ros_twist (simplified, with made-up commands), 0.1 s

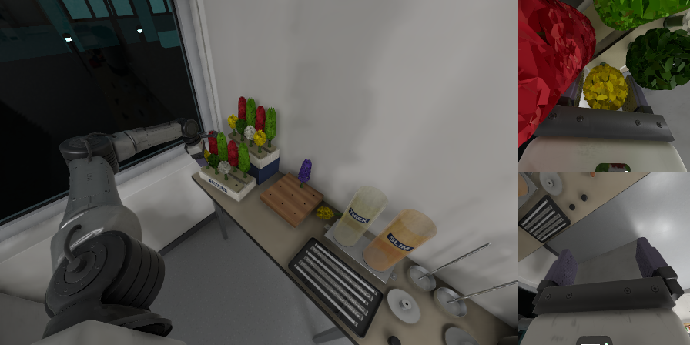R 550 -204 401, 0 0 -100, 0 -100 0, 94. L 232 783 125, 21 -5 -98, -27 -96 0, 59. Base. Head 66 45. Camera 193 74 698, 29 64 -71, 91 -41 0

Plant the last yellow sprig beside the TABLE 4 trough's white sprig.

right_twist: {linear: {x: 0.000, y: 0.000, z: 0.000}, angular: {x: 0.00, y: 0.00, z: 0.00}}
right_gripper: {position: 0.094}
left_twist: {linear: {x: 0.000, y: -0.001, z: 0.133}, angular: {x: 0.00, y: 0.00, z: 0.00}}
left_gripper: {position: 0.059}
cmd_vel: {linear: {x: 0.000, y: 0.000}, angular: {z: 0.00}}
head: {pan: 0.00, tilt: 0.00}
